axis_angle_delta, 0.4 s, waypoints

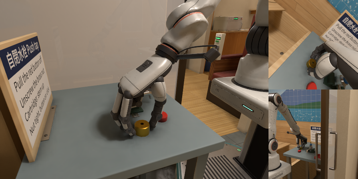R 580 144 24, -1 0 -100, 99 16 -1, 45, tips 22 35 176, 33 101 177, 9 101 177, -14 57 93, -30 56 84. Base. Camera 671 504 297, -18 -90 -40, -98 20 -1

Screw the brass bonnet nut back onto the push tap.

position: 0.0 -0.1 0.1; rotation: -0.10 -0.97 -0.21 0.2; gripper: 2.1; thumb: 0.2 3.0 -0.8; index: -0.2 -1.7 -0.3; middle: 0.0 -1.6 -0.4; ring: 0.0 0.0 -0.5; little: 0.0 0.0 -0.5
base: 0.0 0.0 0.0
